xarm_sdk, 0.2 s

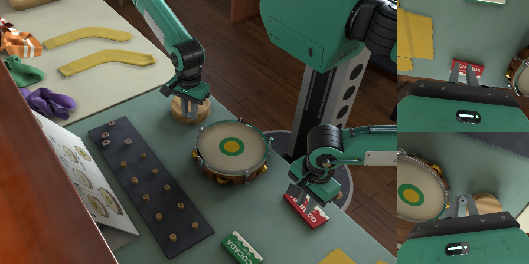R 499 -49 95, 1 0 -100, 40 -92 0, 21. L 457 387 92, 1 -1 -100, -2 -100 1, 18. Base. Camera 967 675 877, -40 -58 -71, -82 58 -1
right.set_servo_cartesian([499.2, -48.6, 94.9, 180.0, -0.3, 23.6])
right.set_gripper_position(164)
left.set_servo_cartesian([457.1, 387.2, 92.1, 179.6, -0.5, -0.9])
left.set_gripper_position(138)
base.move(0.0, 0.0, 0.0)

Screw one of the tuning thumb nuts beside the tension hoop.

right.set_servo_cartesian([451.4, -15.4, 95.2, 180.4, -0.1, 30.4])
right.set_gripper_position(88)
left.set_servo_cartesian([457.3, 387.2, 91.8, 179.6, -0.5, -0.9])
base.move(0.1, -0.1, 0.0)
